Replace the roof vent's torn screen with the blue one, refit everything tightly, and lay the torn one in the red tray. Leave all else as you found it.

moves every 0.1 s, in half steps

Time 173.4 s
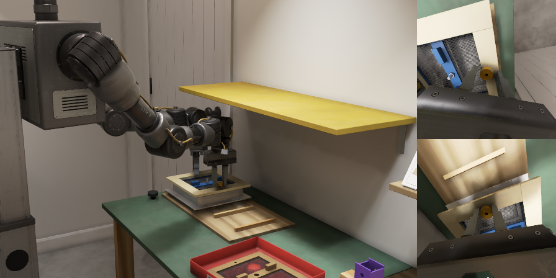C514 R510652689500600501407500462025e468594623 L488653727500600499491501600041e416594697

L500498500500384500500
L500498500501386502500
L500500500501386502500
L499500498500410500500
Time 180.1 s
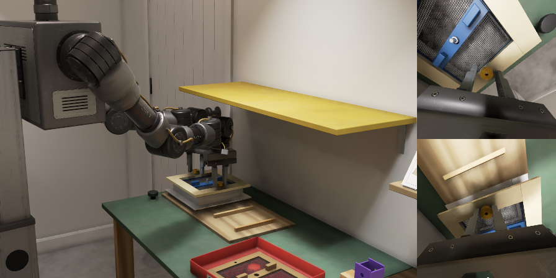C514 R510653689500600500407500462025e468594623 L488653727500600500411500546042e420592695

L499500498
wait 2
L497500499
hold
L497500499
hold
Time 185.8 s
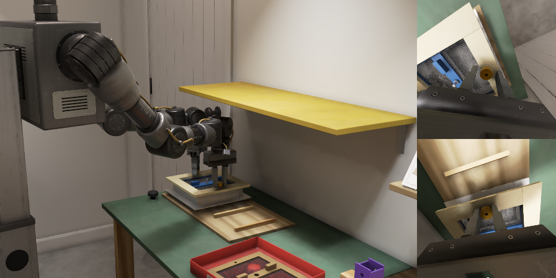C514 R510653689500600500409500459025e469594623 L488653727500600499505501600041e416594698

L500500500500380500500
L500500500500380500500
L501500502501380502500
L500500500501380502500
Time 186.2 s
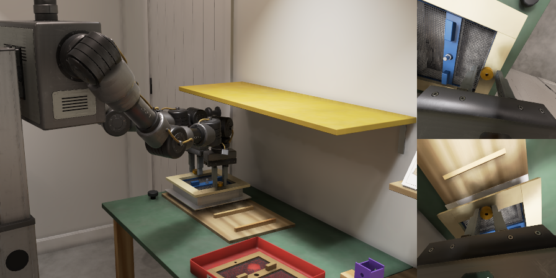C514 R510653689500600500408500461025e468594623 L488653727500600499440501580041e418594696

L498500501500404500500
L500498500502446499500
hold
L500500500500498500500
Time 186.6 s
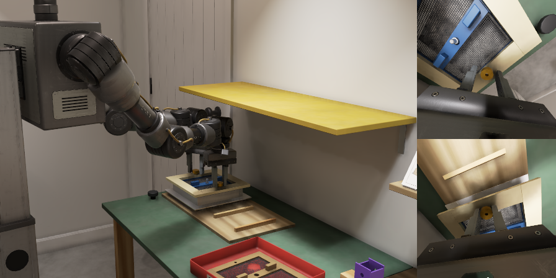C514 R510653689500600500408500461025e468594623 L488653727500600500412500547041e419593694

L498500501
hold
R498500501500500500516 L498500501500500500460
L500500500
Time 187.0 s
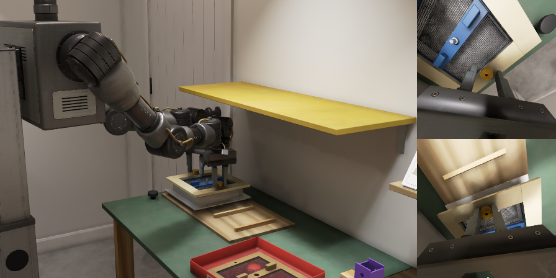C514 R510653689500600500408500461031e468594623 L488653727500600500411500547041e419593694

hold
hold
L500500500
hold
R501498497500494500500 L500500500500508500500
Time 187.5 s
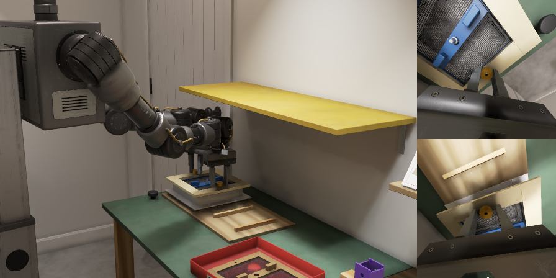C514 R510653689500600500408500461041e468594624 L488653727500600500411500546025e419592694

R502498499500460500500 L500500500500544500500
R500500500500422500500 L500500500500586500500
R500500500500396500500 L500500500500614500500
R500500500500388500500e513492499 L500500500500622500500
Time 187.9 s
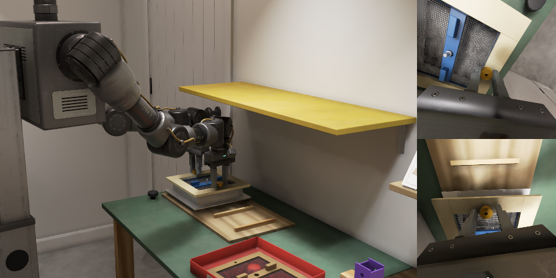C514 R510653689500600500431500427041e470593623 L488653727500600499441501581025e417594696

R500500500500388500500 L500500500500622500500
R500500500500388500500 L500500500500624500500
R502500499500390500500 L500500500500624500500
R502500499501390502500 L500500500500622500500
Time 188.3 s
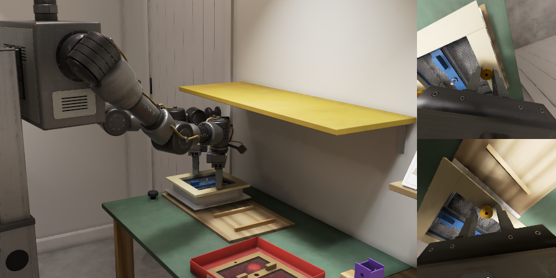C514 R510653689500600500498500400041e474591624 L488653727500600499517501599025e416594698

R500498500501390502500 L500500500500622500500
R500500500501390502500 L498500501500622500500
R500500500500390500500 L498500501500622500500e504488517
R502500499500396500500 L498500501500622500500
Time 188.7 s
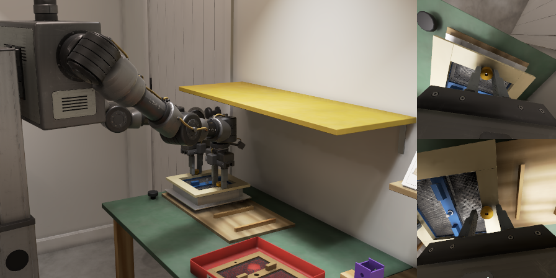C514 R510653689500600500566500425041e480584625 L488653727500600500582501557025e417592702

R499498498498430501500e514478507 L500500500500622500500
L500500500500624500500
L500500500500622500500
L501500502500622500500
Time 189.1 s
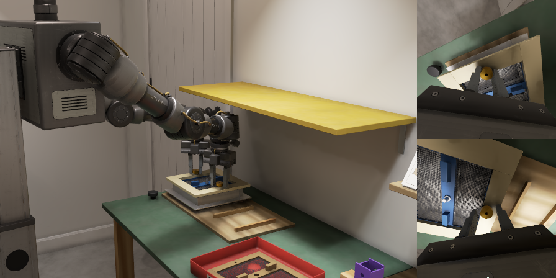C514 R510653689500600499586500448041e482581626 L488653727499600500598500480025e419587707

L501500502500622500500
L500500500500616500500
L498500501500578500500
hold
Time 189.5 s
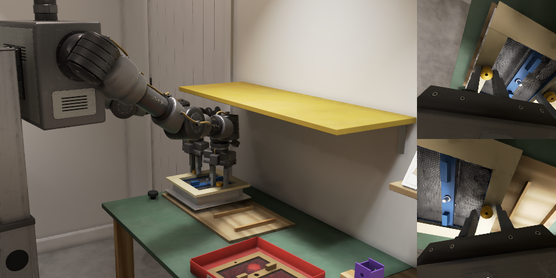C514 R510653689500600499585500448041e482581626 L488653727500600500561500421025e422580712

L500500500500508500500
hold
hold
hold
hold
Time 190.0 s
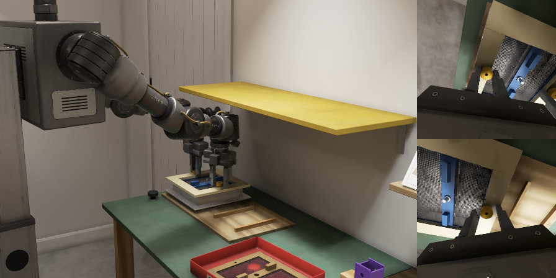C514 R510653689500600499585500448041e482581626 L488653727500600500558500419025e422580712

R500500500500500500460 L500500500500500500516
hold
hold
hold
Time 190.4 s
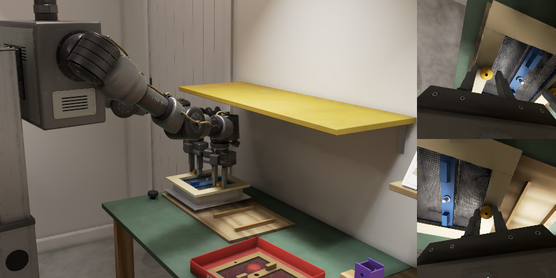C514 R510653689500600499585500448025e482581626 L488653727500600500558500419041e422580712

R500500500502506499500 L500500500500492500500
R500500500502540499500 L500500500500456500500e491520489
R500500500500578500500 L500500500500414500500
R500500500500604500500 L499500498500386500500
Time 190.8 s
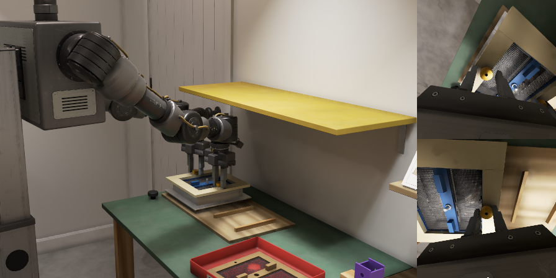C514 R510653689500600500571500430025e480584625 L488653727499600500577500436041e421583710

R500500500500612500500 L500498500500378500500
R500500500500614500500 L500500500500378500500
R500500500500612500500 L500500500500380500500
R500500500500610500500 L499500498500380500500
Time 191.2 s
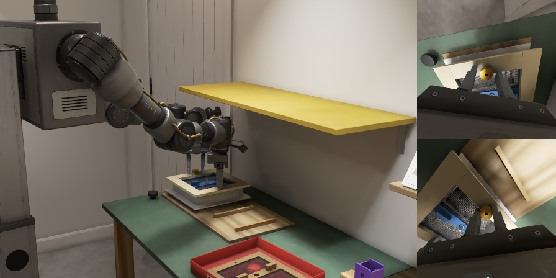C514 R510653689500600500505500400025e475590624 L488653727500600499599500512041e418589705

R500500500500610500500 L500500500500380500500
R500500500500612500500 L500500500503380501500
R500500500500612500500 L500500500501378502500
R500500500500612500500 L500500500500378500500
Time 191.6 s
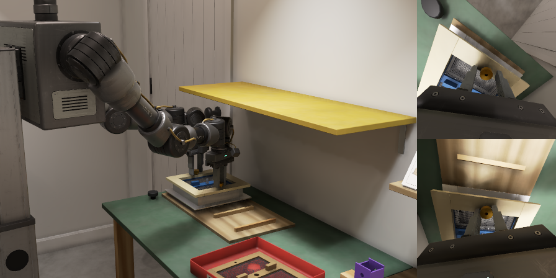C514 R510653689500600500430500428025e470593623 L488653727500600499552501585041e416593700

R499500498500604500500 L500500500500378500500
R497500499500570500500 L500500500501380502500
L502500499501382502500
L499500498500380500500
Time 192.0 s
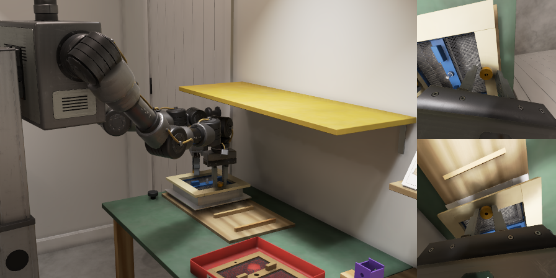C514 R510653689500600501408500462025e468594623 L488653727500600499486501599041e417594697

L499498498502380499500
L497500499502380499500
L500500500500386500500
L500500500500422500500
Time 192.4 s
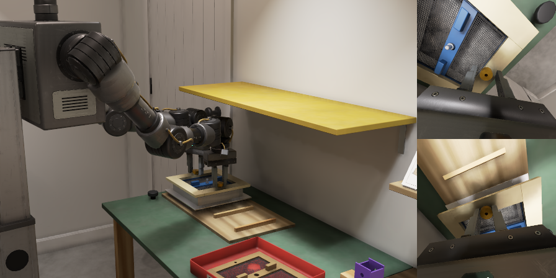C514 R510653689500600501407500462025e468594623 L488653727501600500420501560041e418593695

hold
hold
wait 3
L498498501500500500500
hold
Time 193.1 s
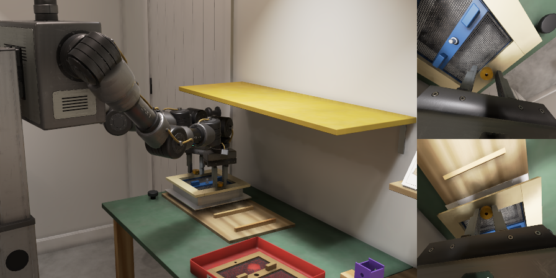C514 R510653689500600500408500462025e468594623 L488653727501600500412501547041e419593694

hold
L500498500
hold
hold
R497500499500498500516 L500500500500500500460
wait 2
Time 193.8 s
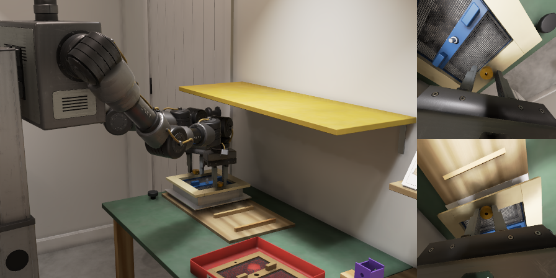C514 R510653689500600500407500462025e468594623 L488653727500600500412500547041e419592695

hold
hold
hold
R500500500500476500500 L499500498500524500500
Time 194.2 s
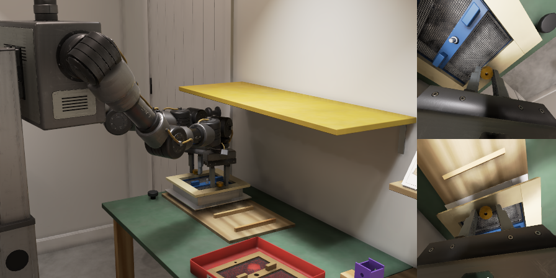C514 R510653689500600500408500461041e468594623 L488653727501600500412500547026e419592695

R500500500500434500500 L499500498500566500500
R502498499500398500500 L499500498500604500500
R502498499500382500500 L497500499500618500500
R500498500500378500500e517486501 L497500499500622500500
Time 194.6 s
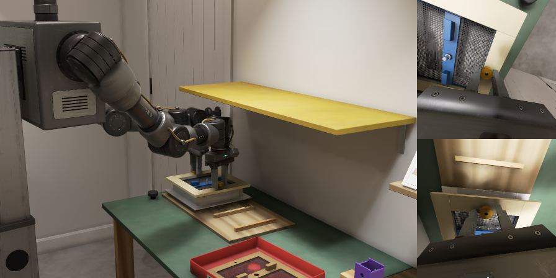C514 R510653689500600500434500425041e471593623 L488653727501600500441501581026e417594696

R500500500500378500500 L497500499500622500500
R499500498501380502500 L498500501500622500500
R499500498500380500500 L497500502501624502500
R500498500500380500500 L497500502501622502500
